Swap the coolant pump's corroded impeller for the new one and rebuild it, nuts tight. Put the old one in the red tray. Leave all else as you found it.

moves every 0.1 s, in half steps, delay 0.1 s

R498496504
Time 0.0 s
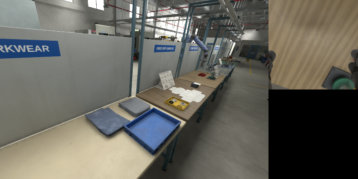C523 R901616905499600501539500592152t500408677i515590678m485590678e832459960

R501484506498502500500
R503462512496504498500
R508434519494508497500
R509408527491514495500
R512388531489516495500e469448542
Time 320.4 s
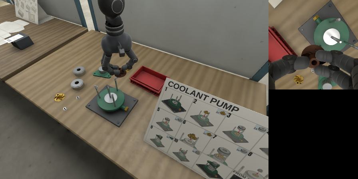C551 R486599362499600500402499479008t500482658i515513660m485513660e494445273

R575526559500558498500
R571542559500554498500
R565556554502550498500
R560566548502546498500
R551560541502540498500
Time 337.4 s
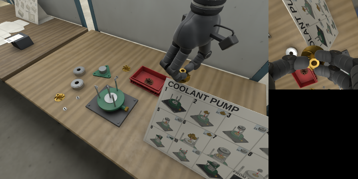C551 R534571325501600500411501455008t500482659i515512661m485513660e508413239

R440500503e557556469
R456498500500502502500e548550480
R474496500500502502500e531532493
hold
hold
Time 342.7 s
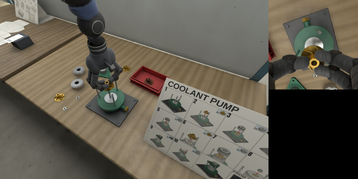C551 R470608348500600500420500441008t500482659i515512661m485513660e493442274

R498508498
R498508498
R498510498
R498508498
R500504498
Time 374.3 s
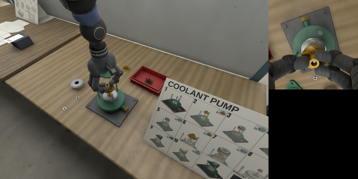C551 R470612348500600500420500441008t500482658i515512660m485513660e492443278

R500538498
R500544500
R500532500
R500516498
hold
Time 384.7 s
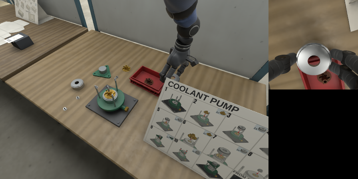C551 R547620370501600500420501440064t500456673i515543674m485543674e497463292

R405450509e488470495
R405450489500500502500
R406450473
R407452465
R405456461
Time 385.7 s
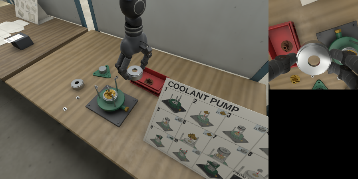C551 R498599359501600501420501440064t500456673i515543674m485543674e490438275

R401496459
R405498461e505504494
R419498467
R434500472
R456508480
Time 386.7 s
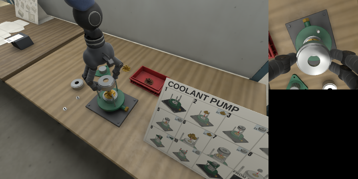C551 R469602348500600500420500440064t500456673i515543674m485543674e490436272

hold
R500520500
R500546500
R500560500
R500556500
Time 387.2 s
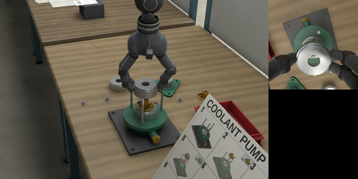C533 R509652484500600500400500503064t500456673i515543674m485543674e480483414

R497546499
R496534498499500498500
R497516499
R497502499
hold
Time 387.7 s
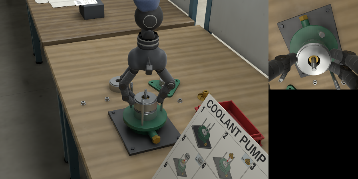C533 R509662484500600500400500503064t500456673i515543674m485543674e486490418

hold
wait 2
R497498499
R497502499
R497506499
R499508498
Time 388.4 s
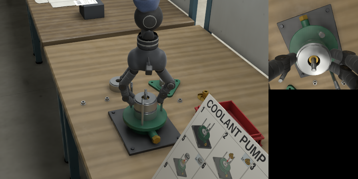C533 R509662484500600500400500503064t500456673i515543674m485543674e486490418

R499508498
R497506499
R497508499
R497496499
hold
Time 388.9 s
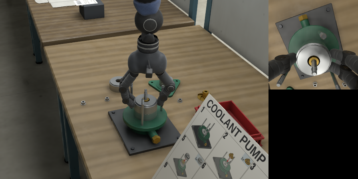C533 R509664484500600500400500503064t500456672i515542673m485542674e487491419

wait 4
R497498499t500516496i500488498m500489499
Rt500507499i500495500m500495500
Rt500500501i500500501m500500501
Rt500498503i500502503m500502503
Rt500498504i500503504m500503504
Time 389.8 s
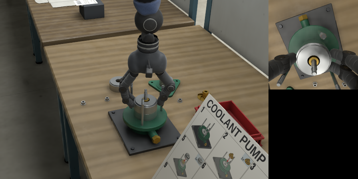C533 R509664484500600500400500503066t500455673i515543674m485543674e487491419

Rt500497503i500504503m500504503
Rt500493501i500506501m500506501
Rt500494500i500505500m500505500
Ri500504500m500504500
hold
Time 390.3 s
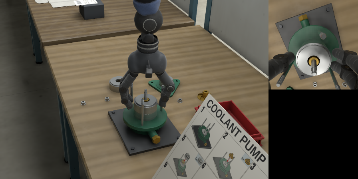C533 R509664484500600500400500503080t500448677i515550678m485550678e487491419

hold
Ri500501500m500501500
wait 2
R497496499
R497482499
R497464499
R499444498
R499436498
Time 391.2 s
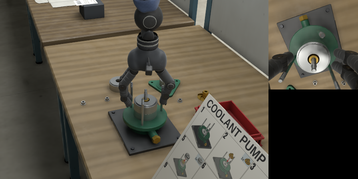C533 R509661484500600500400500503083t500446677i515552678m485552678e486489418

R498434501
R497442499
R498462501
R499484498
hold
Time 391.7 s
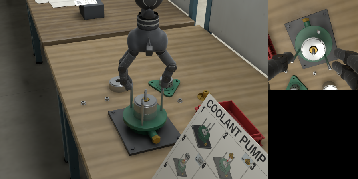C533 R509647484500600500400500503083t500446677i515552678m485552678e479480414

hold
R508480509t500503500i500497500m500498500
R521464522t500510493i500489492m500489492
R545470540t500512490i500488490m500488490
R564488554t500512487i500487484m500487485
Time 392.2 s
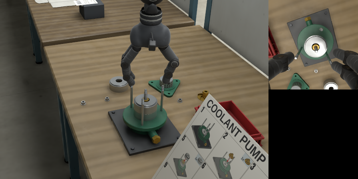C533 R511643486500600500400500503075t500451675i515547676m485548676e478479414

R578498564t500512488i500488489m500488489
R582500566i500489493m500489493
R579502565t500505496i500497498m500492497
R574508562t500503499i500496499m500496499
R573522560t500503500
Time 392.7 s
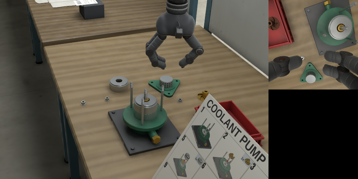C533 R531643502499600499400499503038t500468659i515529660m485528661e486486427

R572536558t500495504m500498499
R569548555t500502498i500494498m500495498
R566554553t500502499i500499500m500499500
R563558552t500507497i500498500m500498500
R561558549t500502500i500502501m500502501
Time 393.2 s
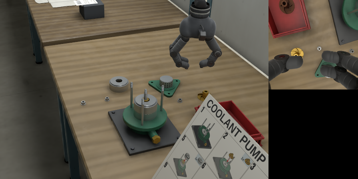C533 R550653518499600499400499503032t500470658i515524659m485524659e497502443

R555564543
R546566537t500499501
R531564525
R519556514
R508544504
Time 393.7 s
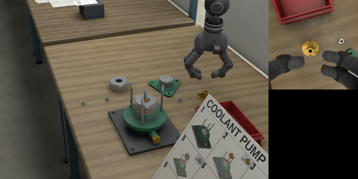C533 R564671529499600499400499503031t500472659i515526660m485526660e504523455

R501532502
R497516499
hold
hold
hold
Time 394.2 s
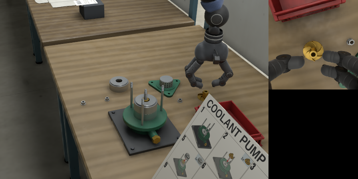C533 R565679530500600500400500503032t500472659i515526660m485526660e506530457

hold
hold
hold
R498496497
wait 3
R499516496
R501534494
R501542494
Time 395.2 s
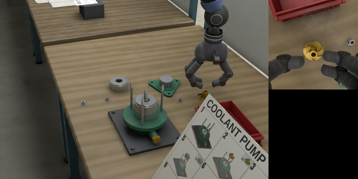C533 R565680529500600500400500503032t500472659i515526660m485526660e506530457

R501532497
R498516497502500499500
hold
hold
R496496498
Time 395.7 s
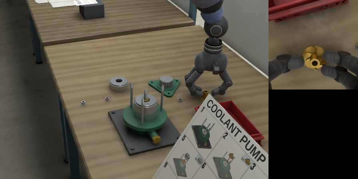C533 R566687529500600500400500503032t500472659i515526660m485526660e507535458

Rt500505500i500496500m500496500
Rt500506500i500495500m500495500
Rm500495500
Rt500503500i500495500m500495500
Rt500502500i500495500m500495500
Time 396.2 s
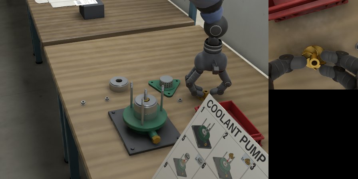C533 R565687529500600500400500503022t500477659i515522660m485522660e507535458

Rt500502500i500495500m500495500
Rt500503500i500495500m500495500
Rt500504500i500495500m500495500
Rt500504500i500495500m500495500
Rt500499500i500495500m500501500
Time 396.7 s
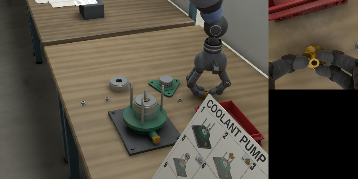C533 R565687529500600500400500503010t500482659i515514660m485514660e507535458

Rt500500499i500500499m500499499
Rt500503498i500499499m500498499
R499494498t500503498i500501499
R498482497t500503499i500499500m500497499
R498468497i500498499
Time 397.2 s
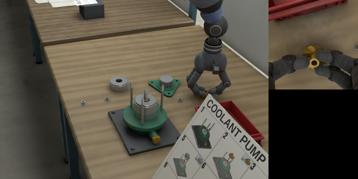C533 R566687529500600500400500503009t500482658i515514660m485514660e507535458

R496456498
R497452499t500503499m500497499
R499464498
Ri500497499
Rm500496498
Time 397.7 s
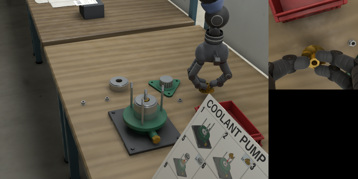C533 R565679529500600500400500503008t500483658i515513660m485513660e506529456

Rt500504499
R496492498
R493470497
R490444492
R478422481e490456481
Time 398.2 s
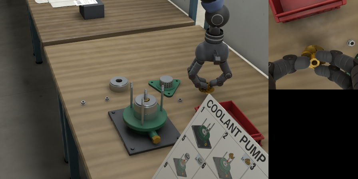C533 R565677529500600500400500503008t500483659i515513660m485513660e505527456

R461414470
R448418460
R439426451
R432434447
R431436445
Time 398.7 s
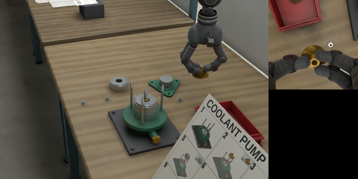C533 R555658521501600500400501503008t500483659i515513660m485513660e499507445

R429440443
R427444440
R422456439
R418468437
R417484435
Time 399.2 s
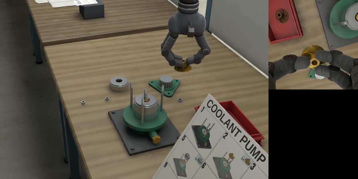C533 R537644506501600500400501503008t500483659i515513660m485513660e488489430

R416492433
R417496435
R422498439
R435506449
R451516462
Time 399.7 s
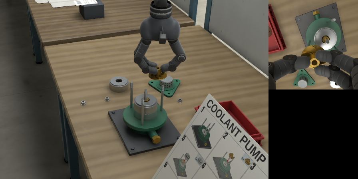C533 R514642488501600500400501503008t500483659i515513660m485513660e478479414

R471526478
R486528490
R494518499
hold
hold
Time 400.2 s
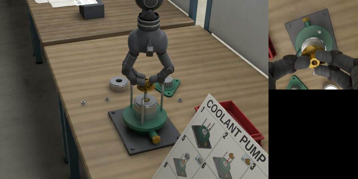C533 R509648484500600500400500503008t500483659i515513660m485513660e479481414

hold
hold
hold
hold
R498498501
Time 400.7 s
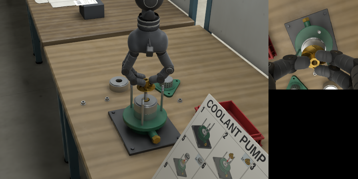C533 R509648484500600500400500503008t500483659i515513660m485513660e479481414

hold
hold
hold
R497500499
R497504499
R498508501
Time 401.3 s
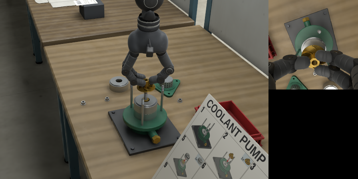C533 R509649484500600500400500503008t500483659i515513660m485513660e479481414

R500508500
R499508498
R497508499
R497508499
R497508499
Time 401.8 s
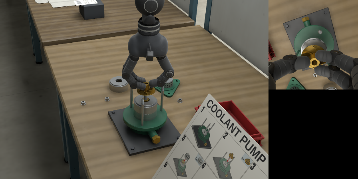C533 R509652484500600500400500503008t500483659i515513660m485513660e481483415

R497508499
R498508501
R497508499
R499508498
R499510498
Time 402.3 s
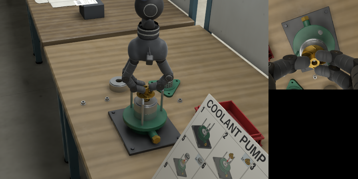C533 R509655484500600500400500503008t500483659i515513660m485513660e482484416

R498510501
R498508501
R497508499
R497508499
R498508501
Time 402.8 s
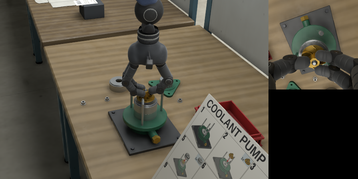C533 R509658484500600500400500503008t500483659i515513660m485513660e484486417

R500508500
R497508499
R497510499
hold
hold
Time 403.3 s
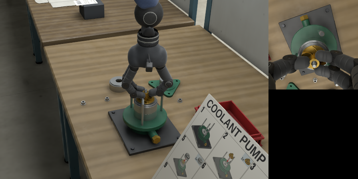C533 R509660484500600500400500503008t500483659i515513659m485513660e485488418

hold
R497496499
hold
hold
R497498499
R497496499
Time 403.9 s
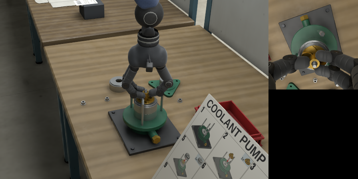C533 R509660484500600500400500503008t500483659i515513660m485513660e485488418

hold
hold
hold
hold
R497502499t500501499i500498499m500498499
R497506499t500500499i500499500m500499500
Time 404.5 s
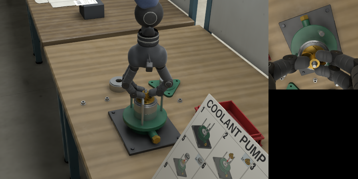C533 R509660484500600500400500503008t500483659i515513660m485513660e485488418

Rt500499500i500502500m500502500
R500500500t500498500i500504500m500504500
R500482500t500496500i500505500m500505500
R497462499t500492500i500510500m500509500
R496438498t500485500i500517500m500516500
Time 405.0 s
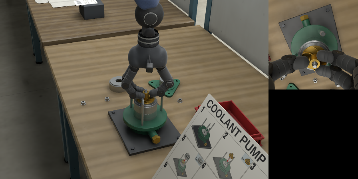C533 R509659485500600500400500503014t500480659i515516660m485516660e485488418

R497428502t500483506i500522509m500522509
R489434519t500481515i500525518m500525518
R481448541t500479516i500520515m500521515
R476470561
R473488575i500504502m500505502
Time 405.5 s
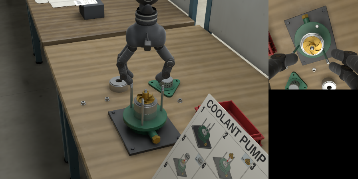C533 R507644488501600500400501503072t500454673i515548676m485548676e478479415

R469498580
R468498579
R467500577
R467504577
R467514574
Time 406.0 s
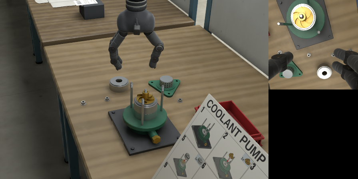C533 R499643510500600500400500503084t500446676i515552678m485553678e486486429

R469524573
R471536569
R474544562500500500500
R473550558
R474552555
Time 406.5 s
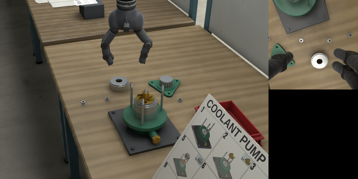C533 R493651527500600499400500503084t500446676i515552678m485553678e494498440

R475554553
R476554551
R480554542
R486550533
R490544521
